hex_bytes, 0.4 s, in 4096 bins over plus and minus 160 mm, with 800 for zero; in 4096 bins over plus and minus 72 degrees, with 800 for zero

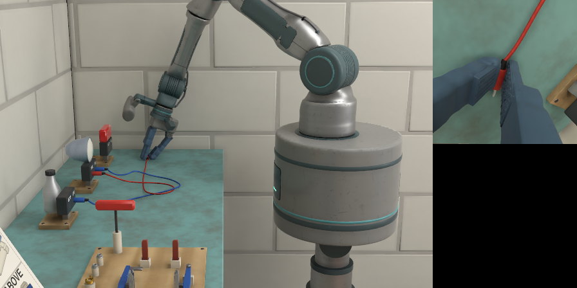R -231 541 1885, -35 93 -12, -88 -37 -30, 7. Base. Camera 552, 0 26 97, 100 0 0

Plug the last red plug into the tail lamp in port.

7FC86A70F8147F57B0FF5800800800
